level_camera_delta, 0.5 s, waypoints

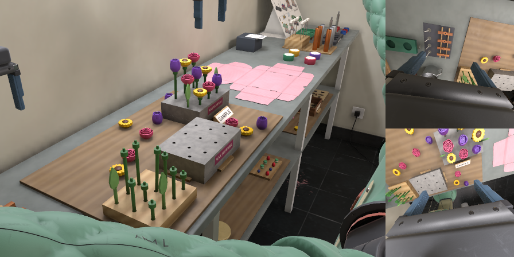R 52 214 1058, 0 100 0, 58 0 82, 110. L -388 304 626, 0 100 0, 58 0 82, 110. Camera 565, 0 47 88, 100 0 0

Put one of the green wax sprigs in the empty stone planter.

R494510478500509500460 L500501500
